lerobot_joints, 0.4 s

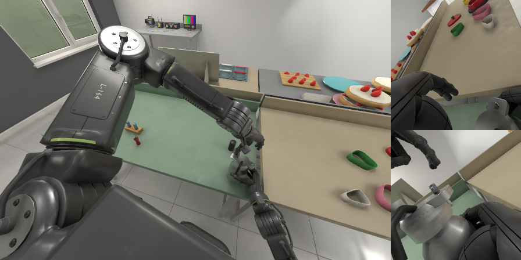R joints -11 26 -33 119 -15 -16 113, 421 -16 882, 34 92 -20, 94 -34 1, 66, tips 14 0 104, 18 78 105, 4 79 105, -10 80 102, -22 77 91. L joints 112 26 -119 119 63 -40 62, 449 -20 990, 0 -1 -100, -69 72 0, 75, tips 10 5 104, 19 -82 106, 5 -82 105, -8 -33 55, -18 -33 50. Torso joints 731. Base. Head 27 48. Camera 122 35 1399, 59 30 -75, 45 -89 0
{"right_j1.pos": -10.8, "right_j2.pos": 26.1, "right_j3.pos": -33.3, "right_j4.pos": 119.0, "right_j5.pos": -15.0, "right_j6.pos": -15.8, "right_j7.pos": 112.8, "right_grip.pos": 82, "right_thumb_x.pos": 13.8, "right_thumb_y.pos": 0.1, "right_thumb_z.pos": 104.5, "right_index_x.pos": 18.2, "right_index_y.pos": 78.4, "right_index_z.pos": 105.3, "right_middle_x.pos": 4.2, "right_middle_y.pos": 79.0, "right_middle_z.pos": 105.4, "right_ring_x.pos": -9.7, "right_ring_y.pos": 79.8, "right_ring_z.pos": 102.1, "right_little_x.pos": -22.3, "right_little_y.pos": 77.0, "right_little_z.pos": 91.0, "left_j1.pos": 112.2, "left_j2.pos": 26.2, "left_j3.pos": -118.7, "left_j4.pos": 118.9, "left_j5.pos": 63.4, "left_j6.pos": -40.1, "left_j7.pos": 62.4, "left_grip.pos": 93, "left_thumb_x.pos": 10.3, "left_thumb_y.pos": 5.4, "left_thumb_z.pos": 103.7, "left_index_x.pos": 19.4, "left_index_y.pos": -81.7, "left_index_z.pos": 105.6, "left_middle_x.pos": 4.8, "left_middle_y.pos": -82.4, "left_middle_z.pos": 105.1, "left_ring_x.pos": -8.0, "left_ring_y.pos": -33.2, "left_ring_z.pos": 55.3, "left_little_x.pos": -17.7, "left_little_y.pos": -33.0, "left_little_z.pos": 50.2, "t1.pos": 730.7, "forward.pos": 0.0, "left.pos": 0.0, "turn_left.pos": 0.0, "pan.pos": 26.6, "tilt.pos": 48.2}

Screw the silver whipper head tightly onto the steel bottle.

{"right_j1.pos": -10.7, "right_j2.pos": 26.1, "right_j3.pos": -33.4, "right_j4.pos": 118.5, "right_j5.pos": -14.7, "right_j6.pos": -15.7, "right_j7.pos": 113.0, "right_grip.pos": 64, "right_thumb_x.pos": 12.1, "right_thumb_y.pos": 51.9, "right_thumb_z.pos": 91.0, "right_index_x.pos": 16.7, "right_index_y.pos": 51.1, "right_index_z.pos": 103.5, "right_middle_x.pos": 3.4, "right_middle_y.pos": 65.0, "right_middle_z.pos": 104.2, "right_ring_x.pos": -9.9, "right_ring_y.pos": 72.6, "right_ring_z.pos": 102.4, "right_little_x.pos": -22.6, "right_little_y.pos": 74.8, "right_little_z.pos": 91.9, "left_j1.pos": 112.7, "left_j2.pos": 27.3, "left_j3.pos": -118.5, "left_j4.pos": 125.1, "left_j5.pos": 59.0, "left_j6.pos": -42.9, "left_j7.pos": 68.5, "left_grip.pos": 91, "left_thumb_x.pos": 11.9, "left_thumb_y.pos": 3.7, "left_thumb_z.pos": 104.6, "left_index_x.pos": 19.3, "left_index_y.pos": -80.8, "left_index_z.pos": 105.5, "left_middle_x.pos": 4.7, "left_middle_y.pos": -82.5, "left_middle_z.pos": 105.1, "left_ring_x.pos": -8.1, "left_ring_y.pos": -33.3, "left_ring_z.pos": 55.4, "left_little_x.pos": -17.5, "left_little_y.pos": -33.0, "left_little_z.pos": 50.2, "t1.pos": 730.7, "forward.pos": 0.0, "left.pos": -0.1, "turn_left.pos": 0.0, "pan.pos": 26.5, "tilt.pos": 48.2}
